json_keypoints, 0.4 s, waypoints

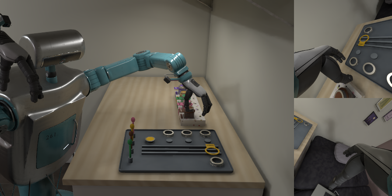R 444 -314 360, 0 0 -100, 100 0 0, 96, tips 15 -12 123, 21 106 124, 4 106 125. L 655 345 101, 0 3 -100, -100 0 0, 57, tips 15 -11 124, 24 -83 126, 7 -83 126. Base. Camera 984 -692 566, -45 82 -36, 88 48 0
{"right": {"points": [444.4, -313.7, 480.1, 386.5, -313.8, 360.1, 502.5, -313.8, 360.1], "thumb": [15.0, -12.0, 123.1], "index": [21.2, 105.6, 124.3], "middle": [4.1, 106.3, 125.3]}, "left": {"points": [654.6, 341.9, 220.8, 616.6, 344.9, 100.7, 693.6, 345.2, 101.0], "thumb": [14.7, -10.7, 124.3], "index": [23.6, -82.8, 125.5], "middle": [6.7, -82.7, 125.5]}, "base": [0.0, 0.0, 0.000]}

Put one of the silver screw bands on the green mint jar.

{"right": {"points": [444.5, -313.7, 480.0, 386.5, -313.8, 360.0, 502.5, -313.8, 360.0]}, "left": {"points": [743.5, 226.5, 198.8, 706.2, 233.9, 78.6, 782.5, 221.0, 79.0], "thumb": [14.8, -10.3, 124.3], "index": [23.3, -83.2, 125.5], "middle": [6.7, -82.4, 125.5]}}
